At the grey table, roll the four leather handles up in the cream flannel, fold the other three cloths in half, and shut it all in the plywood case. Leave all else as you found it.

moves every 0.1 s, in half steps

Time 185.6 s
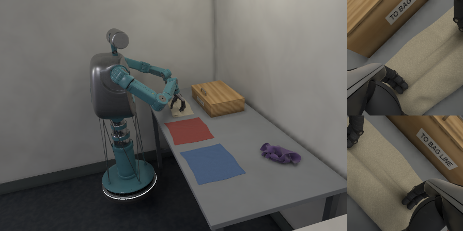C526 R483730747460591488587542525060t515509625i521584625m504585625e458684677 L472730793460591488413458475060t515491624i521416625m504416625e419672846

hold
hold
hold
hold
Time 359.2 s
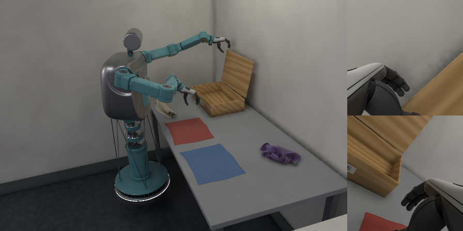C526 R512704709510600499599490493056t515512624i521582626m505583626e473654638 L590643827546588513416548476050t515485624i521420625m504420625e481638835

R486508492500498503500 L414526461496504512500e456510552
R486508489 L418538456496504512500t500502500
R486508489500498503500 L421546456498504513500
R486508492 L421550456496504515500
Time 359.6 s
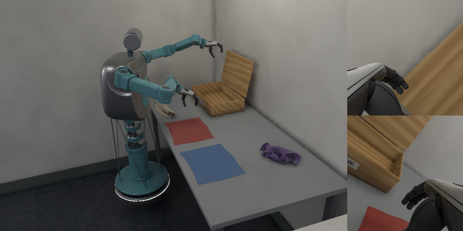C526 R509706707508600500600492495059t515510624i521584626m505584626e471654635 L572649818540591511412541478060t515491624i521416625m504416625e473640844

R486508492499498504500 L422552454496506515500
R486506492 L424550455496506512500
R487506490 L426550452496504512500
R486508492500498503500 L428552449498504513500
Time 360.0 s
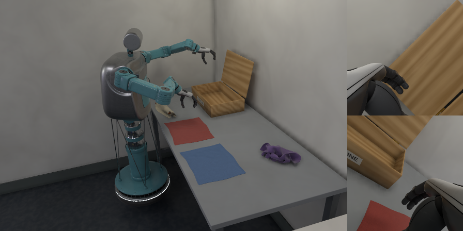C526 R506707705506600499600494496060t515510624i521584626m505584626e470655633 L556660808533594507408534480060t515491624i521416625m504416625e466643849

R487508490 L432554444498506513500
R489506492500498503500 L435556444498508513500e495506504
R488506493 L438556443498508513500
R488506493500500503500 L439554442498506513500
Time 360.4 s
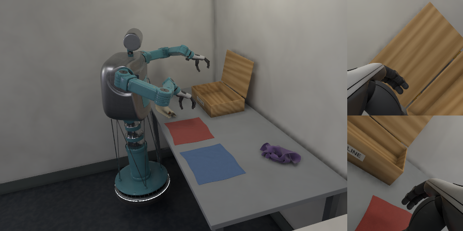C526 R503709703504600500600496497060t515510624i521584626m505584626e468656631 L541672796525597505405526484060t515491624i521416625m504416625e465645850

R489506492500500503500 L441556438499506512500
R490506493500498503500 L442556437499508512500
R489506494 L443556440499508512500
R488506493499498502500 L443554440497506510500
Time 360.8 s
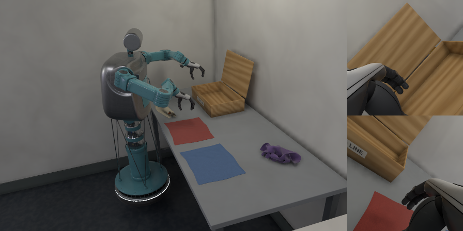C526 R501710702503600500600497498060t515510624i521584626m505584626e467657629 L529683783517598503402518489060t515491624i521416625m504416625e468650847

R489506492 L442554437497506510500
R490506493500500503500 L442554437499508512500
R491506496500500503500e496494495 L442554437499508512500e526530462
R492504497500498503500 L444552435500506510500
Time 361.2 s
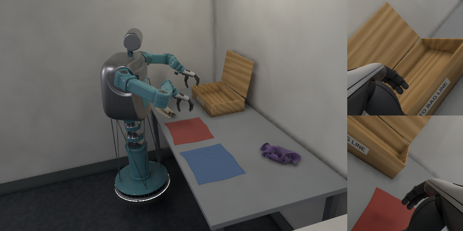C526 R499711700501600500600499498060t515510624i521584626m505584626e466657628 L516695770510600501401510494060t515491624i521416625m504416625e473657840

R494502495 L445550434500506510500
R494504495 L446550432500506510500
R495504496 L446550429500506510500
R495502496 L448548433498506509500
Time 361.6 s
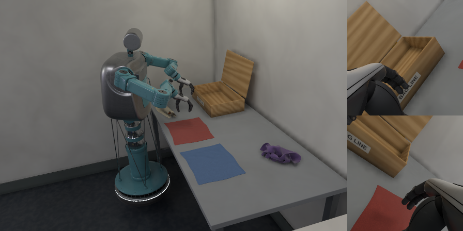C526 R497712700500600500600500499060t515510624i521584626m505584626e465656627 L504706755503600501400503498060t515491624i521416625m504416625e479667827

L460536447500506507500e513530452
R498500499 L474524465499504504500e510516467
L488512483
L495504494499500502500
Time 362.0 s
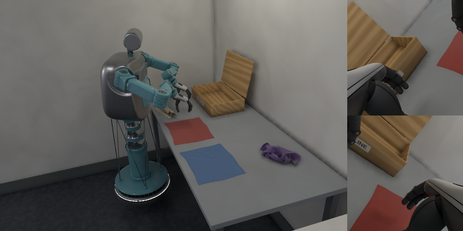C526 R497712699500600500600500499060t515510624i521584626m505584626e465657626 L498712747500600500400500501060t515491624i521416625m504416625e481672820

R500500500
hold
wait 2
B499500501
B495500509
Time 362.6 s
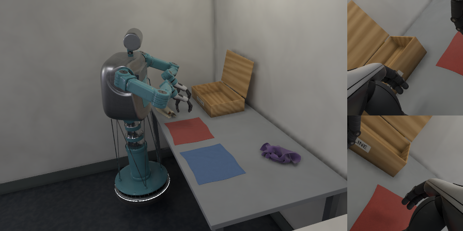C526 R497712699500600500600500499060t515510624i521584626m505584626e465657626 L497712747499600500400499500060t515491624i521416625m504416625e480672820

B487501523
B479502539
B471502552
B466502561
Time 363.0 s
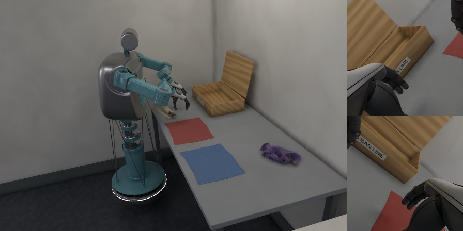C526 R492712712500600500599500510060t515510624i521584626m505584626e467656636 L487712760499600500401499489060t515491624i521416625m504416625e462672830

B463502566
R498500499 B464502566
B467502561
B471501552
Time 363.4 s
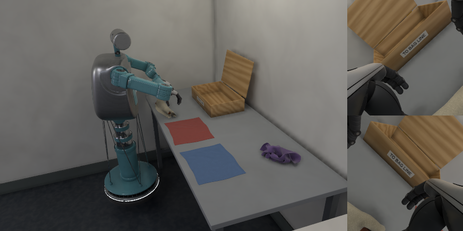C526 R477712734500600500595500530060t515510624i521584626m505584626e469657654 L463711779500600499405499470060t515491624i521416625m504416625e425672843

B478501540
B487501525
hold
hold
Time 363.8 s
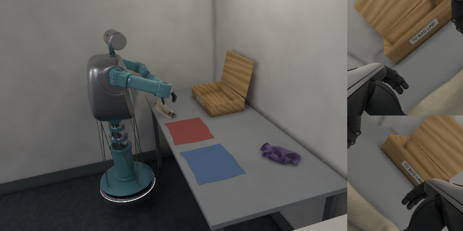C526 R470712741501600500593499538060t515510624i521584626m505584626e469657662 L452711786500600499408499462060t515491624i521416625m504416625e409672846

hold
hold
hold
hold
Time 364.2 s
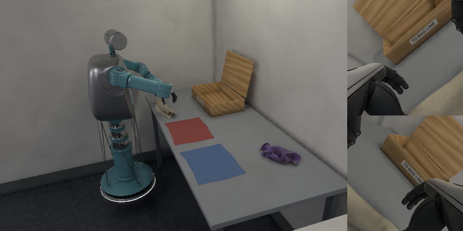C526 R471712741500600500593500538060t515510624i521584626m505584626e469657661 L453711785499600500408499462060t515491624i521416625m504416625e409672846

hold
R495502504500492500500t500505500i500497500m500496500 L500500503
R488504509500484500500t500511500i500492500m500491500 L500498507
R484506511500476500500t500513500i500488500m500488500 L500496510
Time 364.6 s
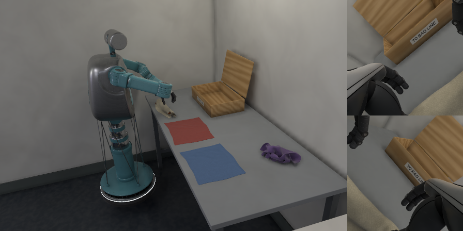C526 R469713742500600500589500545048t515516624i521579626m505579626e469657661 L453711786499600500408499462060t515491624i521416625m504416625e409672847

R482506514500470500500t500506500i500492500m500493500 L502496511
R479506514500468500500t500504499i500497499m500498499 L502496511
R479506514500468500500t500499500i500497500m500497500 L502498511
R479508514500468500500i500498500m500499500 L502498511501498498500
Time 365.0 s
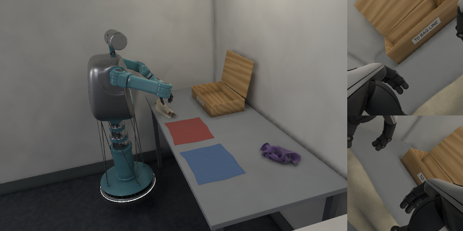C526 R465714745501600500576499564036t515521624i521573625m505573625e469656660 L453711789499600500408499462060t515491624i521416625m504416625e407671848

R481508516500468500500t500504500i500495500m500497500e502490497 L502496511
R480508517499468502500t500501500i500498500 L500496510
R478508519500468503500t500503500i500498500 L500496510
R478508519502468501500t500508499i500495499m500496499 L501498508
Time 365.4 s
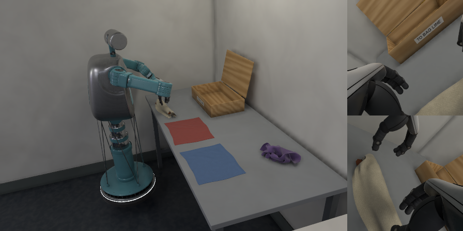C526 R460716749500600500559500581032t515523624i521569625m505571625e469655660 L453710791500600500408500461060t515491624i521416625m504416625e406670850

R478510519500468500500t500501500i500501500m499500500 L501498508
R479510522500466500500 L501498508
R479510524500468500500 L501498508
R479512524499468502500e508488523 L502498507
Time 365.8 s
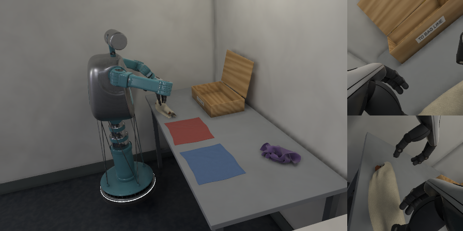C526 R456718754500600499538500592031t515524624i521570625m504570625e470654663 L453709793500600500408500461060t515491624i521416625m504416625e405669851

R479512524499468502500e508486526 L501498506
R478510526500468500500e508488526 L501498506
R476512525500468500500 L501498506
R479512524500468500500 L502498504
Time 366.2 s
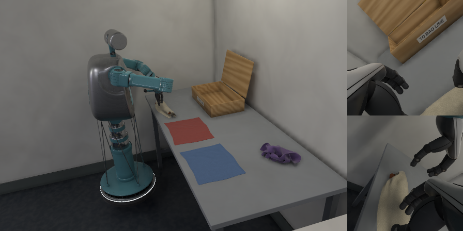C526 R451721759500600499515501599031t515524624i521570625m504571625e472652669 L454709794500600500408500461060t515491624i521416625m504416625e404668852

R479514524499468502500 L502498504
R479516524499468502500 L501498506
R480522523500468500500
R486538519500468500500 L500498503
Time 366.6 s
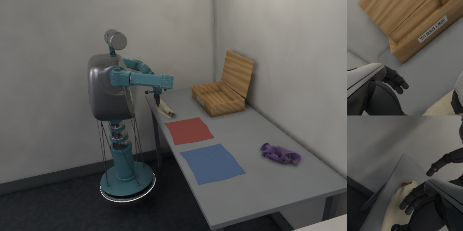C526 R447725764500600498491502600031t515524624i521570625m504571625e473650677 L454709794500600500408500461060t515491624i521416625m504416625e404668853

R491552516500470500500
R494550511500478500500 L500500503
R496538505500486500500e498502529
R499520502500492500500e501496516
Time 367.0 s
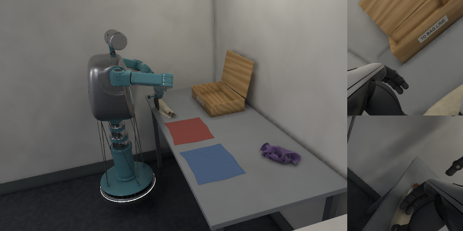C526 R446735766501600498476502597031t515524624i521570625m504571625e472650684 L454709795500600500408500461060t515491624i521416625m504416625e403668853

hold
R500502500
hold
hold
hold
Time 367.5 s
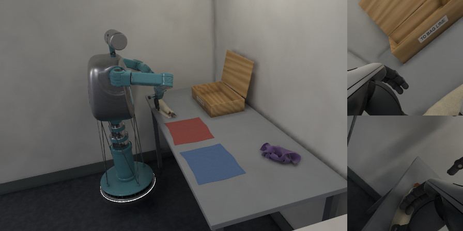C526 R446735766501600498476502597031t515524624i521570625m504571625e473650685 L454708795500600500408500461060t515491624i521416625m504416625e403668853

hold
R501500498 L501500498
hold
hold
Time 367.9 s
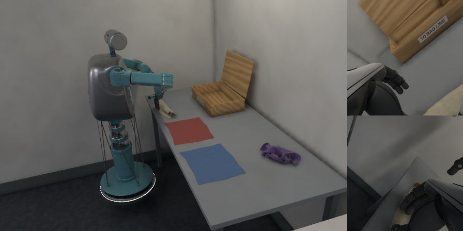C526 R446735766501600498476502597031t515524624i521570625m504571625e473650684 L454708795500600500408500461060t515491624i521416625m504416625e404668853

hold
R500502500
R500504500
R500506500
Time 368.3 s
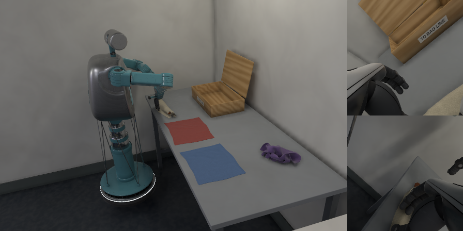C526 R446735766501600498476502597031t515524624i521570625m504571625e472651684 L454708795500600500408500461060t515491624i521416625m504416625e404668853

R500508500
R501510498m501500500
R501508498
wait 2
Rt500504500i500497500m500496500
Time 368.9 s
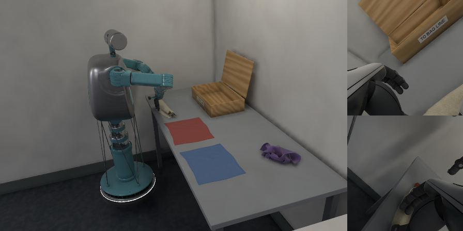C526 R446735766501600499476501597031t515524624i521569625m505570625e472651684 L454708795500600500408500461060t515491624i521416625m504416625e404668853

L502500501
R501506498i500496500m500496500
Rt500504500m500496500
Ri500497500m500496500
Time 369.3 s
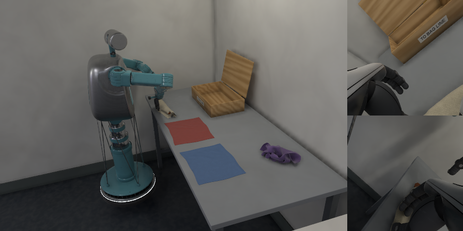C526 R446735766501600499476501597023t515527624i521566625m505565625e472651684 L454708795500600500408500461060t515491624i521416625m504416625e404668853

Rt500503500i500497500m500496500
Rt500504500i500497500m500496500
Ri500497500m500496500
Rt500504500i500497500m500496500
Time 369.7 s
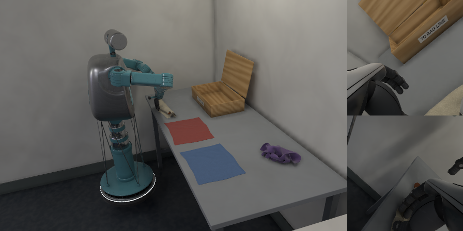C526 R446735766501600499476501597016t515531624i521563625m505560625e472651685 L454708795500600500408500461060t515491624i521416625m504416625e404668853

Rt500504500i500497500m500496500
Rt500504500i500497500m500496500
Rt500504500i500497500m500496500
Rt500504500i500497500m500496500
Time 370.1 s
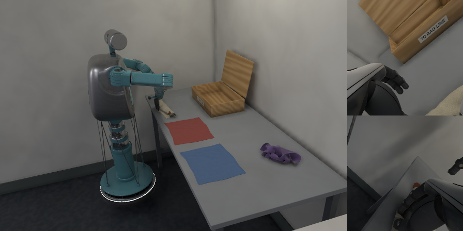C526 R446735766501600499476502597008t515535624i521560625m505556625e472651685 L454708795500600500408500461060t515491624i521416625m504416625e404668853

Rt500505500i500497500m500495500
Rt500505500i500496500m500495500
Rt500505500m500495500
Rt500506500i500496501m500495500
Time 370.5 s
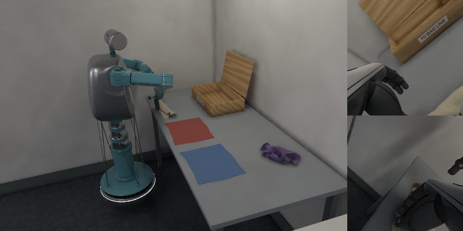C526 R446735766501600498476502597001t515538625i521556625m505551626e472651685 L454708795500600500408500461060t515491624i521416625m504416625e404668853

Rt500502499i500495500
Rt500502499i500494500m500499499
R500506497i500492499
Ri500493498
